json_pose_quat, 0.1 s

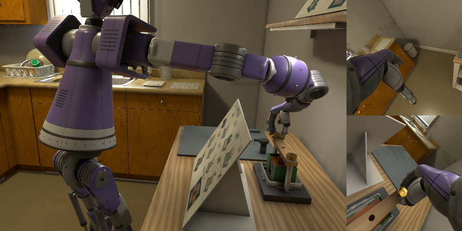R 343 -585 1016, 1 1 -100, 52 85 1, 30, tips 15 24 125, 24 70 126, 6 69 126, -10 40 66. L 464 227 1122, 0 0 -100, -100 0 0, 96, tips 15 12 123, 21 -106 124, 4 -106 125, -13 -107 122. Base. Camera -619 -858 1356, 75 59 -29, 62 -79 2
{"right": {"position": [0.343, -0.585, 1.016], "rotation": [0.006, 0.271, 0.962, 0.005], "gripper": 0.030, "thumb": [0.015, 0.024, 0.125], "index": [0.024, 0.070, 0.126], "middle": [0.006, 0.069, 0.126], "ring": [-0.010, 0.040, 0.066]}, "left": {"position": [0.464, 0.227, 1.122], "rotation": [0.001, -0.708, 0.706, -0.001], "gripper": 0.096, "thumb": [0.015, 0.012, 0.123], "index": [0.021, -0.106, 0.124], "middle": [0.004, -0.106, 0.125], "ring": [-0.013, -0.107, 0.122]}, "base": [0.000, 0.000, 0.000]}

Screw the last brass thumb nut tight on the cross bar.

{"right": {"position": [0.343, -0.586, 1.015], "middle": [0.006, 0.070, 0.126], "ring": [-0.010, 0.041, 0.066]}, "left": {"position": [0.463, 0.227, 1.122]}}
